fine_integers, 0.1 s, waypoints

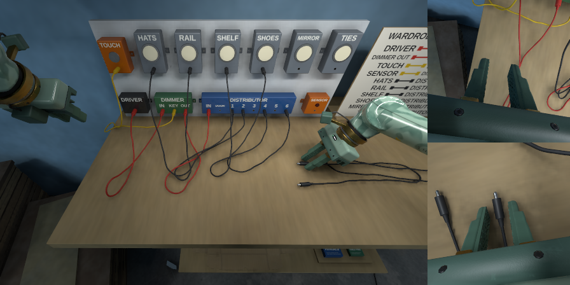R 528 -285 16, 3 51 -86, 100 -4 1, 26. L 506 319 203, 52 1 -85, 0 -100 -1, 27. Base. Head 0 45. Camera 158 0 469, 71 0 -71, 0 -100 0
52784,-28476,1564,-19665,-18952,-5494,2600,50629,31945,20274,-30149,-21,-8449,2653,0,0,0,17,7860

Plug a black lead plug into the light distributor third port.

52801,-28485,1516,-19671,-18957,-5501,0,50651,31936,20270,-30130,-85,-8436,2652,-11,2,-1,14,7858
